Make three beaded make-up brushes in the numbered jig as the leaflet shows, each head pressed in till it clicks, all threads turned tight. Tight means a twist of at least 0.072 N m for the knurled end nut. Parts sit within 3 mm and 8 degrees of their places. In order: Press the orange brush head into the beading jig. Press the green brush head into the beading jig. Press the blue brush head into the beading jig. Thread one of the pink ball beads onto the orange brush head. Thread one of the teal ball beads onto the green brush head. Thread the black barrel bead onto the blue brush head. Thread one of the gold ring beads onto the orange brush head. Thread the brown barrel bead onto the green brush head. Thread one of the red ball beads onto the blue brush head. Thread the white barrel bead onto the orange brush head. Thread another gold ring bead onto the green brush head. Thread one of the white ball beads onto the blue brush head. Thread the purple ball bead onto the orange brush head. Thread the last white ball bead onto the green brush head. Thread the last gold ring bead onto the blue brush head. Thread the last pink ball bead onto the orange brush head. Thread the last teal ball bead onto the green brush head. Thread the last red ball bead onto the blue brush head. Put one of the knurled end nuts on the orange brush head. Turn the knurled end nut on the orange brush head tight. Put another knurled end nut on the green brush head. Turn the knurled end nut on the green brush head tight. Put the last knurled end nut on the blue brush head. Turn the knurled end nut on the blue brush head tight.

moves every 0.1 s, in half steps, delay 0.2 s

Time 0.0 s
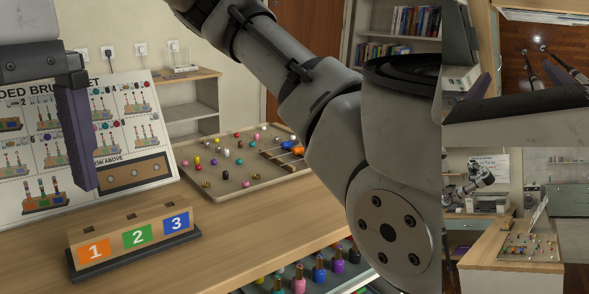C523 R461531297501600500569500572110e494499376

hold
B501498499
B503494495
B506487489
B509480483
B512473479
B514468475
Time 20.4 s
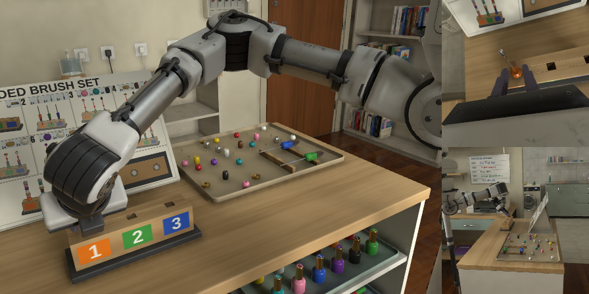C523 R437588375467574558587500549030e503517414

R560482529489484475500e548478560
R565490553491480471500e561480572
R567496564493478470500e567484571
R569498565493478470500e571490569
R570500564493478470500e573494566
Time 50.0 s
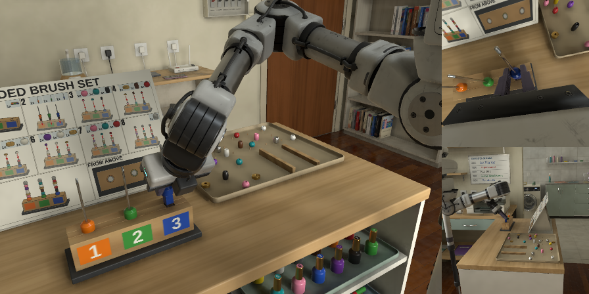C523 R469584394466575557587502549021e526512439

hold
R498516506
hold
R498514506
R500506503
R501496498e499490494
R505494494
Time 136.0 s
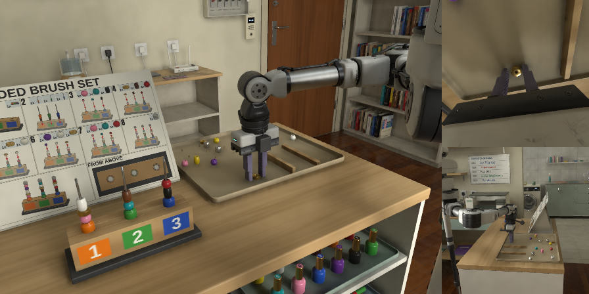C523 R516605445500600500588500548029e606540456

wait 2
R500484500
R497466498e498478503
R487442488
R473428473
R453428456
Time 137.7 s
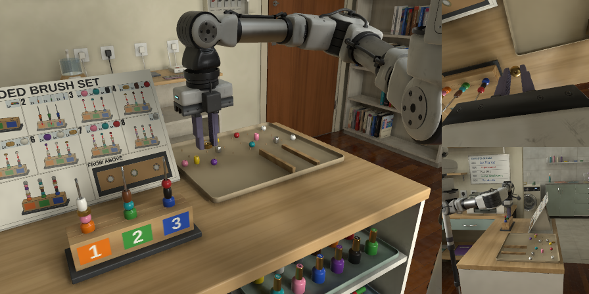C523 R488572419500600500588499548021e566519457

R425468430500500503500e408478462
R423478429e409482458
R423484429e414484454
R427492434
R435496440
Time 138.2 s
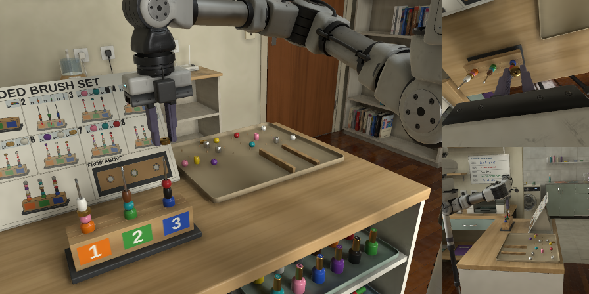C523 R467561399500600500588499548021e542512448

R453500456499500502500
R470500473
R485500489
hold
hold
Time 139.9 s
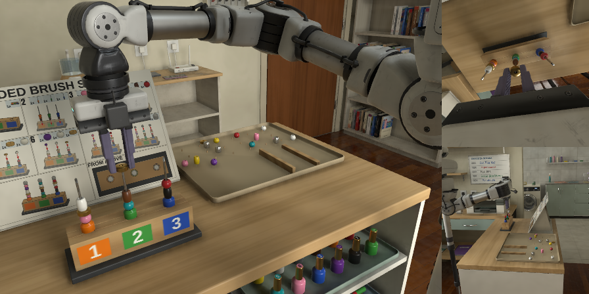C523 R453568384500600500588500548021e525514438

R501526498
hold
hold
hold
R501500498500500500510
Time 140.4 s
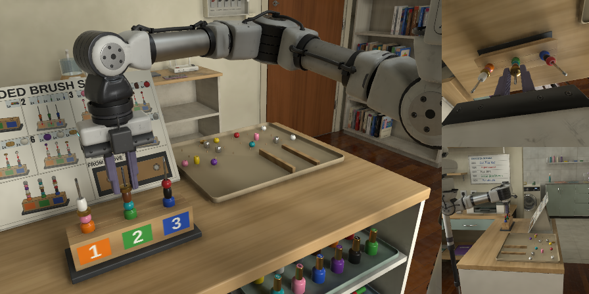C523 R453577384500600500588500548021e524519439

hold
hold
hold
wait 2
R500484500
R500464500e502480497
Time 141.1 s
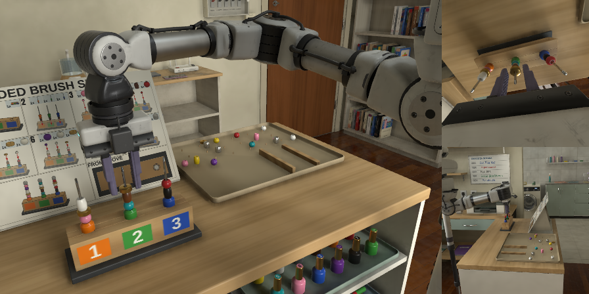C523 R453577384500600500588500548031e524519439

R504436505e510464497
R512418514e519458501
R533432539500512500500e543466519
R554462565500524500500e569478538
R567488581500528500500e586492548
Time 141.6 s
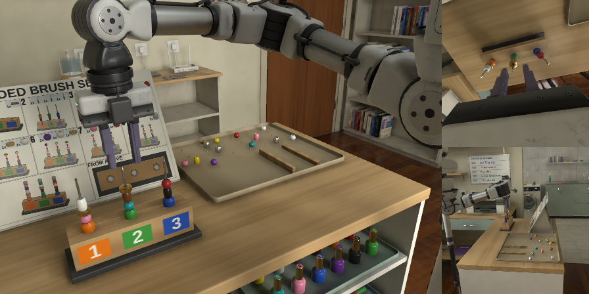C523 R455563386500600500588500547031e526513439

R569502585500528500497e590500546
R569510585501528498500e591506542
R568514583501528498500e593506536
R568518583498528499500e594512532
R568522583498528499500e595510525
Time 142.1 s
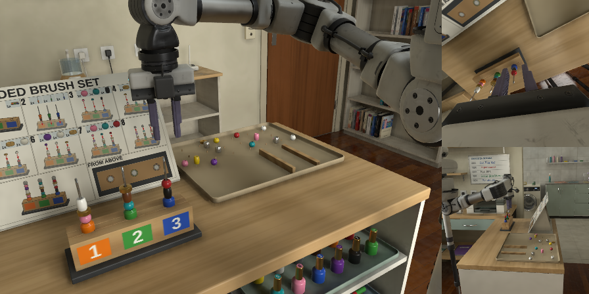C523 R470560405500600500597500526028e548511450

R567526584501528498500
R567530581501528498500
R567530581500528500500
R567530581500528500500
R567530581501528498500e583512499
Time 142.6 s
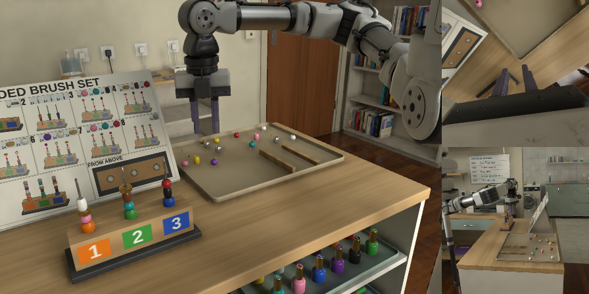C523 R489567429500600500600500498028e572514457

R565532580501528498500
R565530580500528500500
R567530581500526500500
R567530581501526498500e567514487
R567532581501528498500e561510485
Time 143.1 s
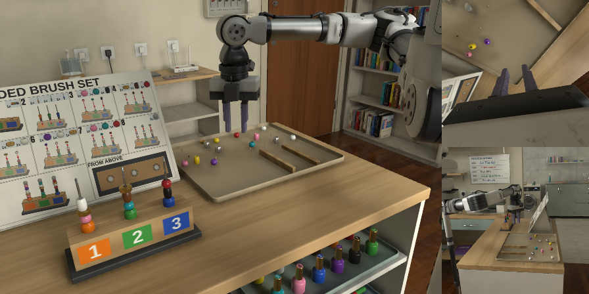C523 R506575451500600500596500473028e594520457

R565530580500528500500e559512484
R565530580500528500500
R567530581500528500500
R567530581502528501500
R565530580502526501500e535514486
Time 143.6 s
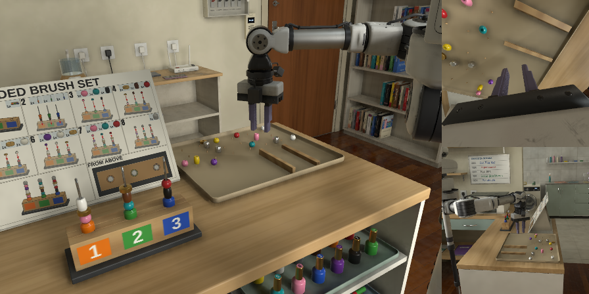C523 R523584472500600499586500450028e610524453

R565528580501526498500
R565528580501528498500
R565530580500528500500
R563528576502526501500e515512493
R555524567502522501500
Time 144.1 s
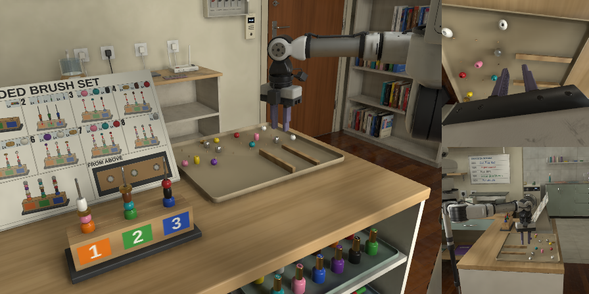C523 R539591492500600500573500432028e619529450

R539516548503516500500
R525512531501510498500
R511506515501506498500
R504502505
hold
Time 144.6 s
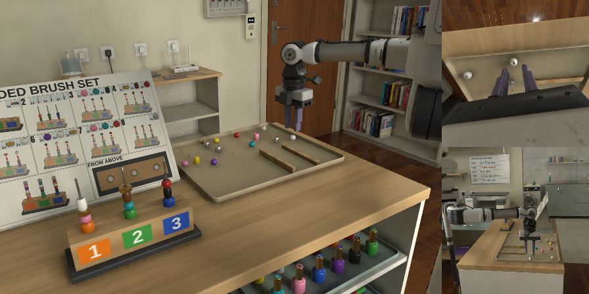C523 R551597507500600500560500420028e621532450

hold
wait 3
R499512504
R500524507
R501536506
R500540503
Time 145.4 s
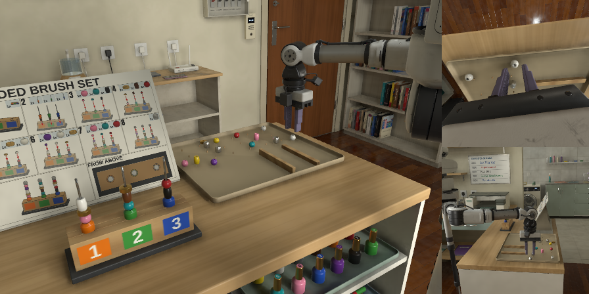C523 R552599508501600500559500419028e621533450

R500530500
R500514500
hold
hold
R500500500500500500485
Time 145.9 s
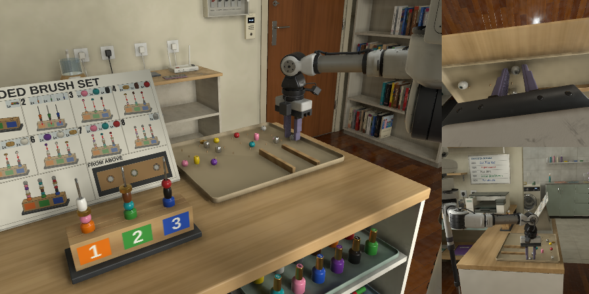C523 R552605508501600500559500419028e620537450

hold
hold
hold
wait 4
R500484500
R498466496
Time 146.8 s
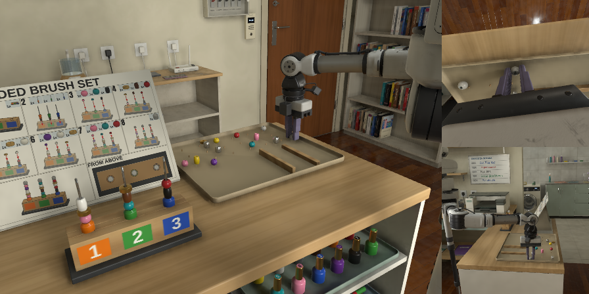C523 R552605508501600500559500419018e620537450

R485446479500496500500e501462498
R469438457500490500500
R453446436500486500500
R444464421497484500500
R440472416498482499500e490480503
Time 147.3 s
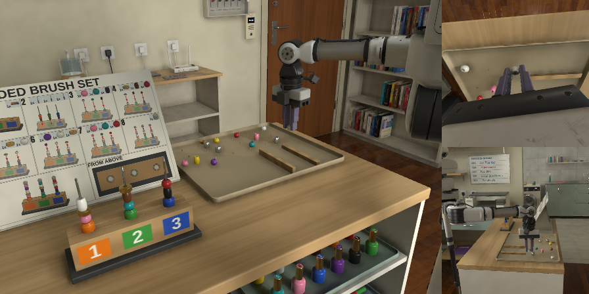C523 R547594503500600501563500422019e621531450

R438472415500482500500e484476505
R437472414500482500500e480478507
R438472415497482500500
R437472417497482500500
R437474417500484500500
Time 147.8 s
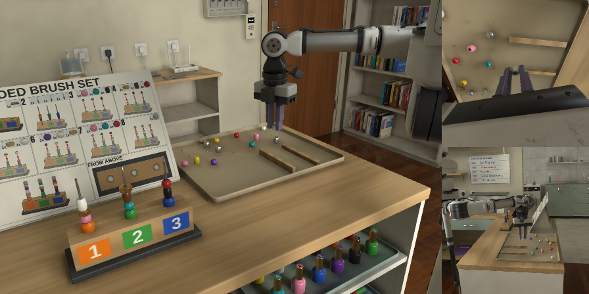C523 R532586480500600501574500433018e618526451

R438472415500484500500e455476514
R438472415500482500500
R438470415499482502500
R438472415499482502500
R437472417498482499500e433478513
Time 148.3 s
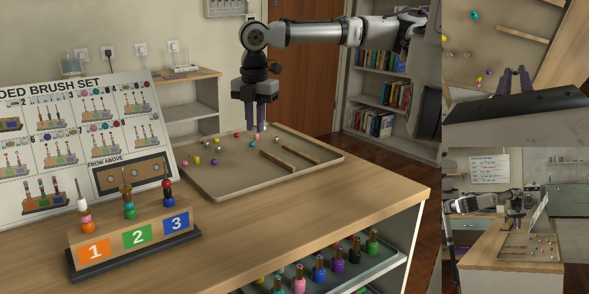C523 R516578458500600501584500446018e607521454

R437472414498482499500e426474510
R437470414500482500500
R438470415500482500500
R438472415500482500500
R437472417499482502500e415478494
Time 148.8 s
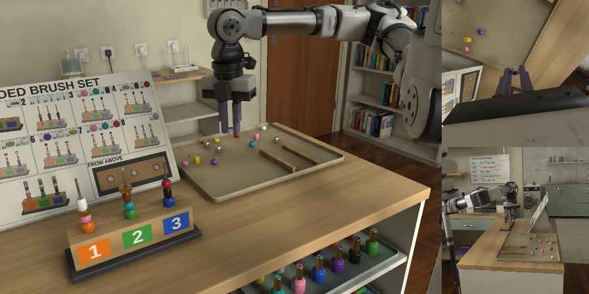C523 R499570435500600500592500460018e589516457

R437472414499482502500e411476489
R437470414499482502500e409480485
R437472414500482500500e407480478
R437476417500482500500e409480472
R440482419499484502500
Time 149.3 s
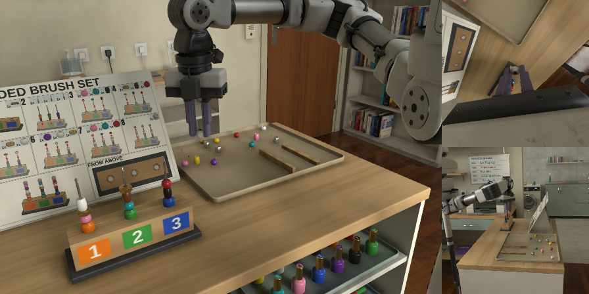C523 R483563412500600500597500476018e565510455

R447488426499486502500
R460496446499490502500
R475500467500492500500
R488500486
hold
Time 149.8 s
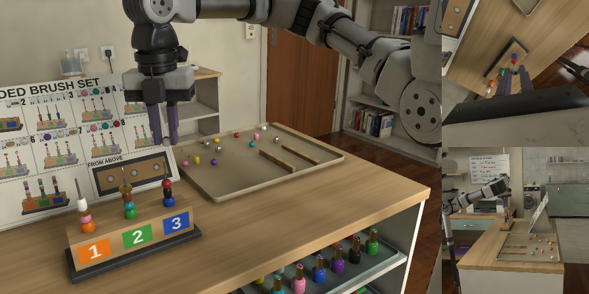C523 R470559394500600500599500488018e544507447

R500500500
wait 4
R497512500
R497524500
R498532499
R500532500
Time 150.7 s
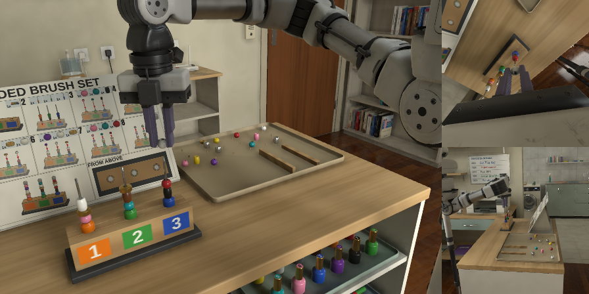C523 R469560393501600500599499489018e541507446

R500540500e501512506
R500546500
R501548498
R501544498
R500528500500500503500
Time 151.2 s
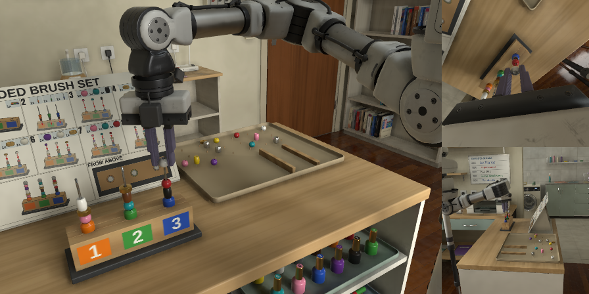C523 R469569393501600500599499489018e541511448

hold
hold
hold
R500502500500500500510
hold
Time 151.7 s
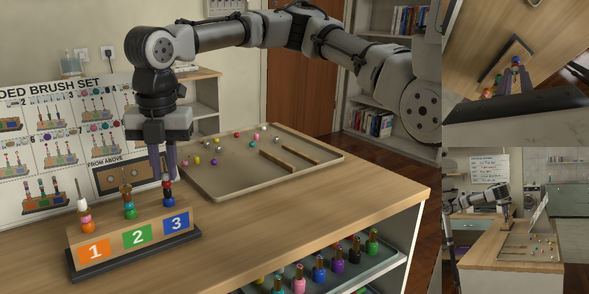C523 R470576392500600500599500489018e541514448

hold
hold
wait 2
R500482500
R502460501
R504432508e512466494
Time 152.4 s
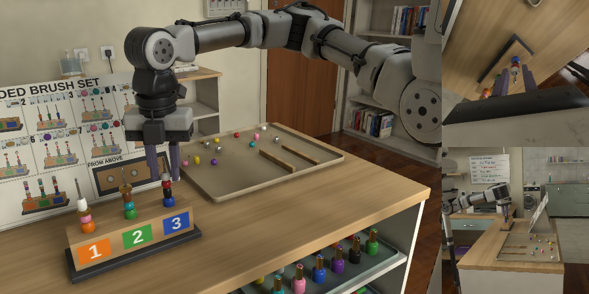C523 R470576392500600500599500489028e541515448

R507418520500498497500e521460495
R515436553500488497500
R524474585498480499500
R527514602498478499500
R527540602501476498500
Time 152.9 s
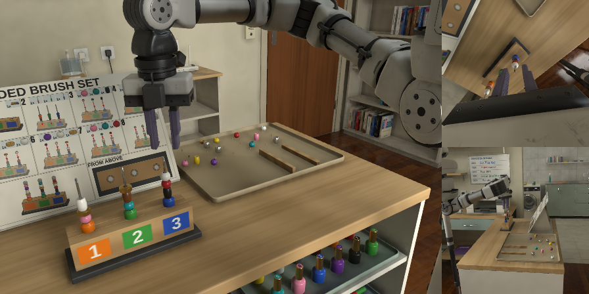C523 R471561398500600500600500493028e545508448

R526552596501476498500e560538527
R526558593500478500500e556536521
R524558595500478500500e556536519
R526558596501478498500
R524558595501478498500
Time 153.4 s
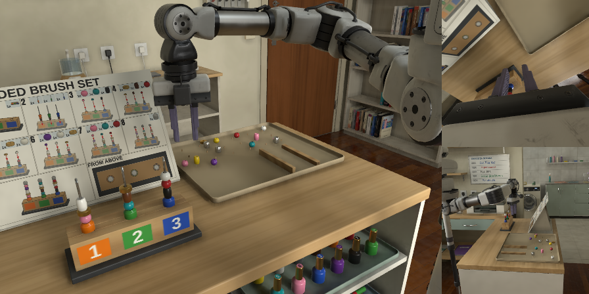C523 R478570424500600500599500514028e562517456

R526558593500478500500
R526558593500476500500
R526556593500476500500e534532505
R524554589500478500500e528526503
R522548581500482500500e519522501
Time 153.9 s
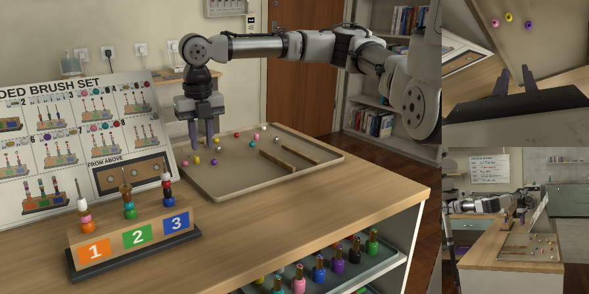C523 R483584446500600500595500532028e574528460

R516536559500486500500
R512522538501492498500
R504508518
R501504506502498501500
hold
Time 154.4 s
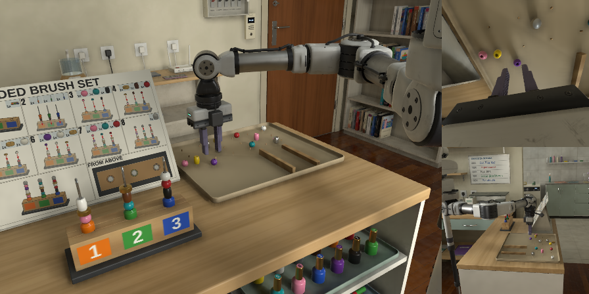C523 R489597467500600500588500548028e579534460

R500500500500500500500
hold
hold
hold
R501510498
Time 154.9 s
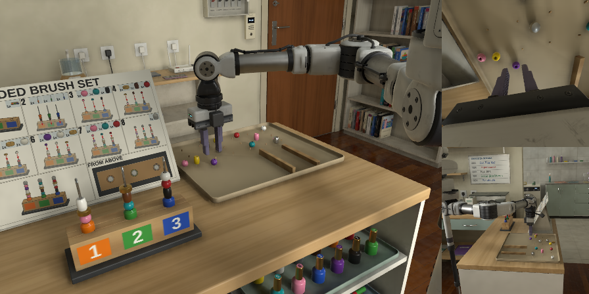C523 R489597467500600500588500548028e579534460

R502522497
R502536497
R501540498
R500528500
R499512502
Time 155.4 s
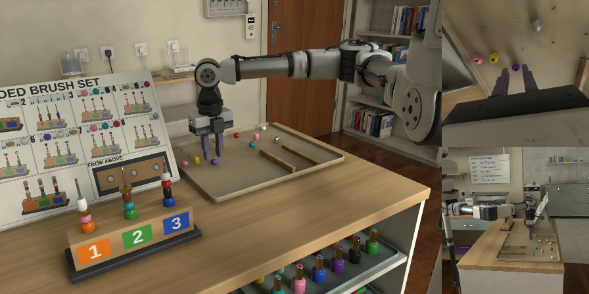C523 R489601467500600500588500548028e579537460

R500504500
hold
R500500500500500500485
hold
R500500500
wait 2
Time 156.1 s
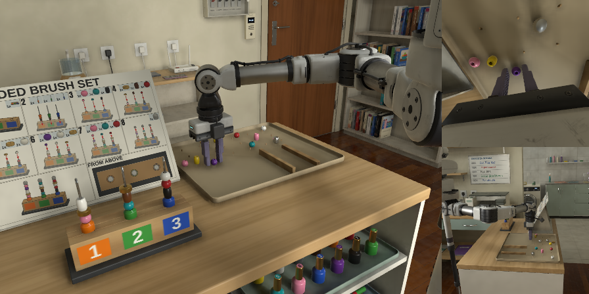C523 R489605467500600500588500548028e579539460

hold
hold
hold
R500482500
R498462496
R490438480e496462499
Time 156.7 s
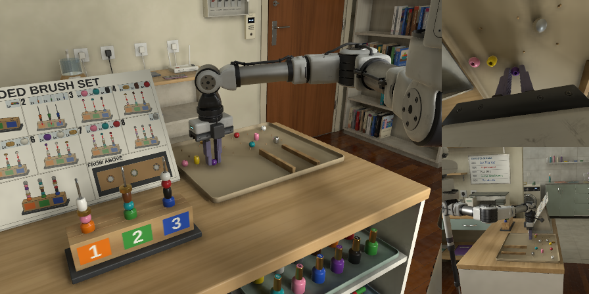C523 R489605467500600500588500548018e579539460

R481422459e484454498
R469422437e468454496
R461432424
R457436416
R458436415
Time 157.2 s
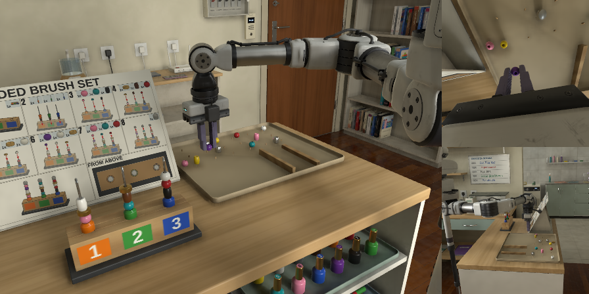C523 R486590459500600500588500548018e576530460

R458436415e447462488
R457436416e446460485
R456440415e437464481
R452446413e435466477
R449452410
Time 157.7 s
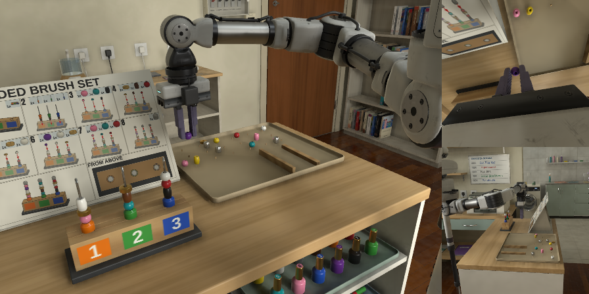C523 R476574440500600500588500548018e562521457

R446460408500500503500
R444470407
R442478407e421482459
R437488407e418484452
R435494405e417490447
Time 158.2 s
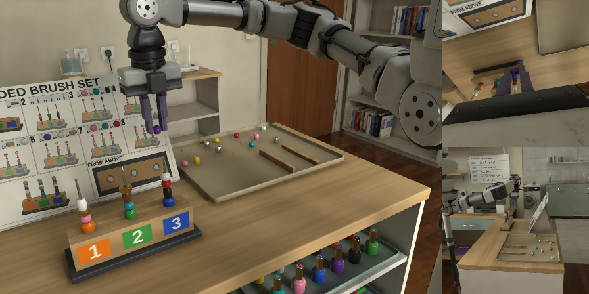C523 R462561414500600500588500548018e544514449

R435498405e420496444
R437500407e425496440
R441500412
R445500420
R458498442
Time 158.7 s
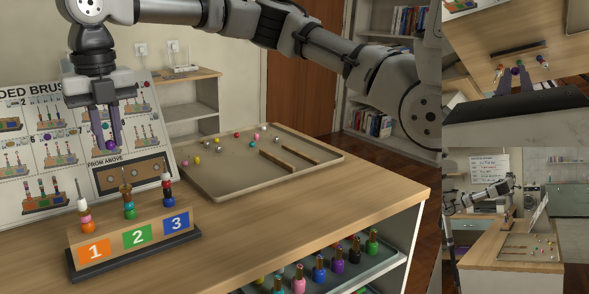C523 R445559389501600500588499548018e522511435

R474500464
R489500485
hold
R500500500499500502500
hold
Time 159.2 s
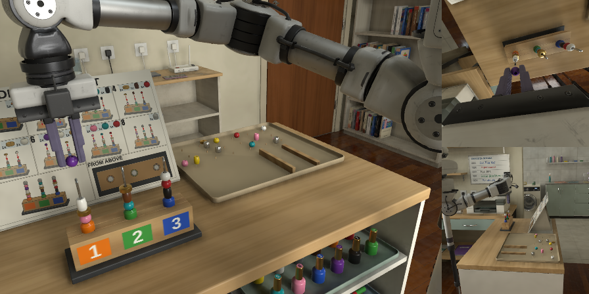C523 R436559375501600500588499548018e511512423

hold
hold
hold
R500512500
R501524498
R501532498
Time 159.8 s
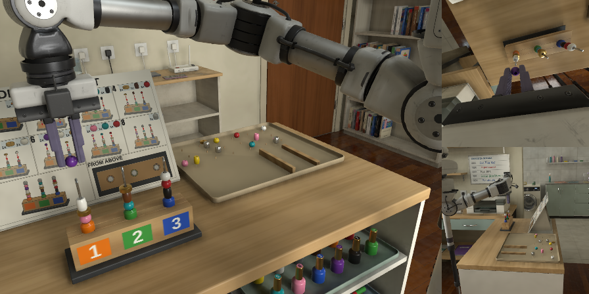C523 R436559375500600500588500548018e511512424

R500532500e499510504
R499534502e500506503
R500538500e499514504
R500538500
R499534502
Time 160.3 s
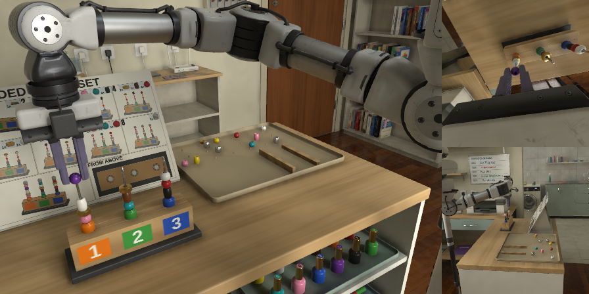C523 R436568375500600500588500548018e511515425

R499520502
hold
R498502499
hold
R498502499500500500510
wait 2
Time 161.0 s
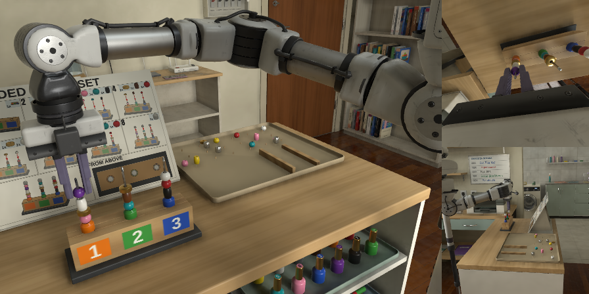C523 R437573375500600500588500548018e511518426

hold
hold
hold
R502484501
R503464502
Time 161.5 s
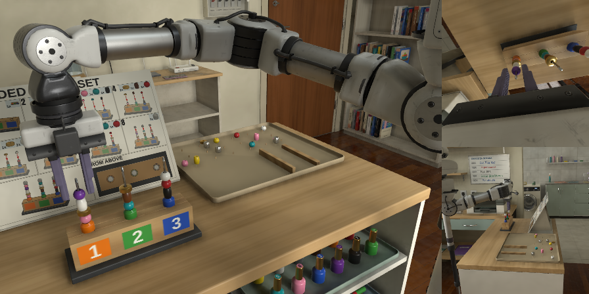C523 R436574375500600500588500548028e511519426

R511440513
R519428529e525460513
R536446556500502500500e544466535
R549474578501504498500e558486553
R556496593501506498500e569498561
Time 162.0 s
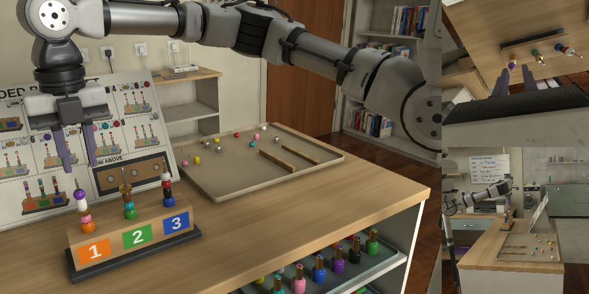C523 R439561379500600500588500548028e514513427

R557500594e575500560
R558500593500504500500e576502556
R557500591501504498500e578502550
R556504593500506497500e575504543
R557508591e575510540
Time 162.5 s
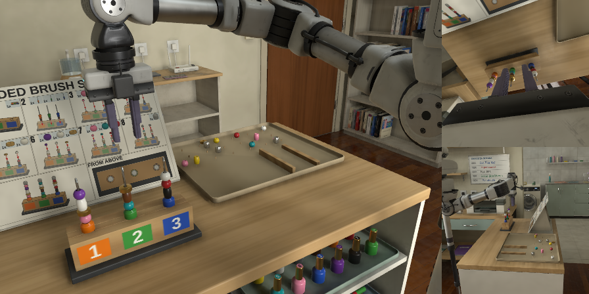C523 R453559403499600500590501544028e532512442

R557512591500504500500e577512537
R557516591500504500500e578514532
R557520591501506498500e574516527
R555522590e572518523
R554526589500504500500e570518519
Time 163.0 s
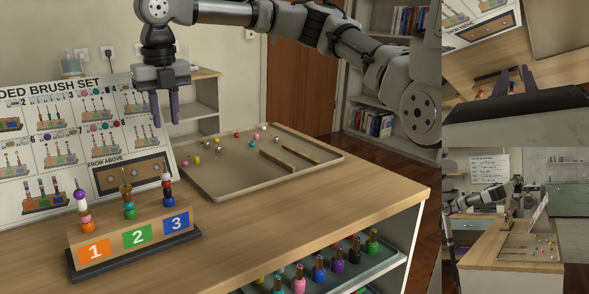C523 R468562428499600500591501541028e552514453

R555528590500504500500e570522517
R556530589500506497500e565522513
R555532587e560520509
R554532589500504500500e555516506
R554530589500504500500
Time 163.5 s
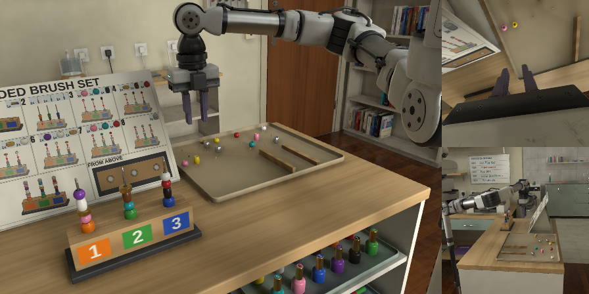C523 R482569451500600500593500537028e570520458

R555528590500506500500
R555530587
R555530587500504500500e540516500
R554530589501504498500
R554530589501506498500
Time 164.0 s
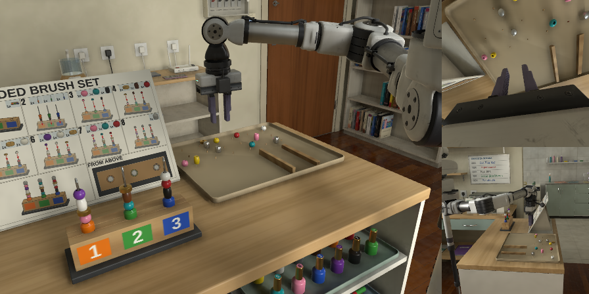C523 R495577472500600499594500534028e584525459

R555530587
R555528587502504501500e523516499
R555528587502504501500e518512499
R554530589500504500500e508510499
R554530589500506500500
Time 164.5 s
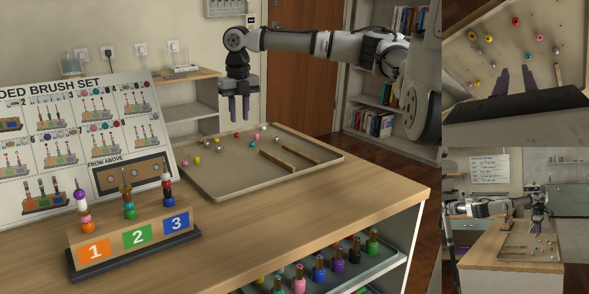C523 R511585498500600500596500530028e591530459

R554528589
R553528586502504501500
R548526583502504501500
R543524574502504501500
R530518554e475504504
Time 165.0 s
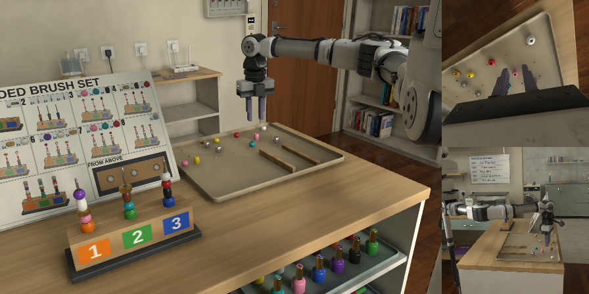C523 R525594521500600499597500526028e591535459

R520510534501502498500
R508502516
hold
hold
hold
